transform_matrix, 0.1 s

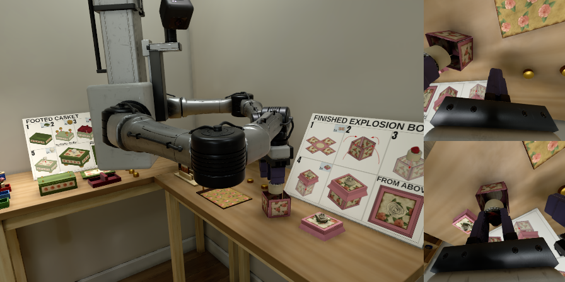R 470 -212 911, 0 0 -100, -12 99 0, 25. L 461 -96 883, 3 -24 -97, -12 96 -25, 0. Base. Camera 316 -1012 1207, -3 98 -22, 100 2 -5
right matrix: -0.993 -0.118 0.000 0.470 -0.118 0.993 -0.002 -0.212 0.001 -0.002 -1.000 0.911; gripper: 0.025
left matrix: -0.993 -0.117 0.032 0.461 -0.121 0.962 -0.244 -0.096 -0.002 -0.246 -0.969 0.883; gripper: 0.000
base: 0.000 0.000 0.000

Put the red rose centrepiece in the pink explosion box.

right matrix: -0.993 -0.118 -0.001 0.470 -0.118 0.993 -0.002 -0.212 0.001 -0.002 -1.000 0.884; gripper: 0.023
